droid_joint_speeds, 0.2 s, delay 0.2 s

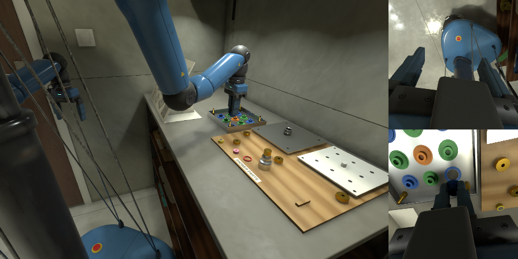R joints 24 15 97 0 -112 24, 481 -396 77, 0 0 -100, -75 -66 0, 17. L joints 15 -30 135 0 -105 -1, 242 260 46, 0 0 -100, 25 -97 0, 94. Torso joints 743. Base. Camera -293 -485 377, 84 29 -46, 33 -94 1

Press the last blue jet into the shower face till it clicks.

[-0.01, -0.05, -0.21, 0.00, 0.26, 0.01, 1.00, 0.01, 0.00, 0.00, 0.00, 0.00, -0.01, 0.00, 0.000, 0.000, 0.000, 0.00]
